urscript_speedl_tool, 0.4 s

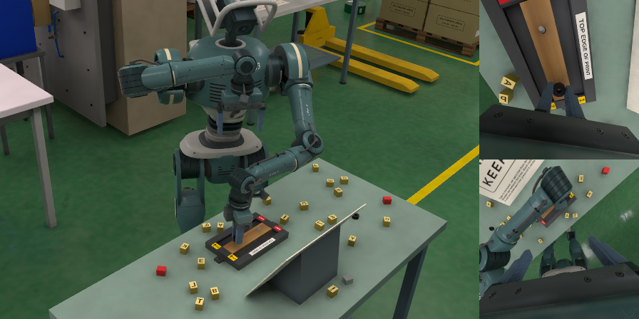R 44 794 1478, 0 100 0, -96 0 -27, 110. L 54 1111 1363, -1 100 0, 31 0 -95, 22. Base. Camera 1163, 3 52 85, 100 -6 0

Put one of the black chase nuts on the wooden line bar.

speedl(in_tool([0.000, 0.000, 0.000, 0.00, 0.00, 0.00]), a=5) # right
rq_move(0) # right
speedl(in_tool([0.001, -0.001, 0.011, 0.00, 0.00, 0.00]), a=5) # left
rq_move(223) # left
set_base([0.000, 0.000, 0.000])
